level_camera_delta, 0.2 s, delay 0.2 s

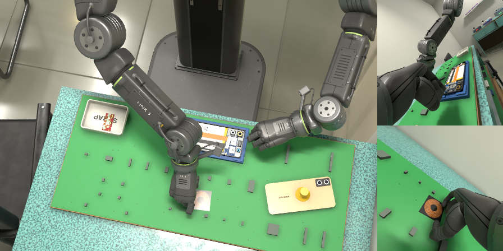R -31 1452 323, 15 99 -2, -19 1 -98, 23, tips 13 14 91, 14 63 91, 5 37 62, -8 34 55, -18 33 50. L 113 1399 459, -51 86 -5, 82 50 26, 0, tips 17 -37 67, 14 -40 104, 5 -36 63, -8 -34 55, -19 -33 50. Base. Camera 1462, -3 94 33, 100 3 0

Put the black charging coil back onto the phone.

R500495497500496500515t499493501i498516502m500500500r500500499l500500500 L500500500t500500500i500500500m500500500r500500500l500500501 B500500500
